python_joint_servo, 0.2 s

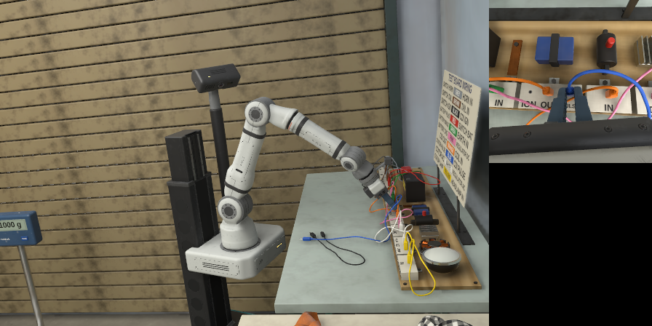R joints -6 18 107 29 25 -44, 652 111 885, 51 26 -82, 45 -89 0, 11. Torso joints 307. Base. Camera 1146 -1566 1534, -53 81 -25, 85 51 -12
arm.servo_j([-0.109, 0.307, 1.871, 0.504, 0.434, -0.766])
arm.gripper.move(0.011)
torso.move(0.307)
base.move(0.000, 0.000, 0.000)

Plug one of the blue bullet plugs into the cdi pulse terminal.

arm.servo_j([-0.112, 0.330, 1.873, 0.508, 0.424, -0.771])
arm.gripper.move(0.000)
